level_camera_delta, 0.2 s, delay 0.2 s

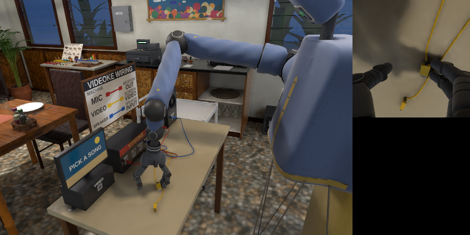R -132 716 847, -11 99 -4, 93 12 34, 85, tips 0 -54 177, 15 53 178, -15 54 178. Base. Camera 747, -1 42 91, 100 3 0

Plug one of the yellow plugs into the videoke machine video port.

R506499504500506491499t500499500i500500500m500498501 B500500500
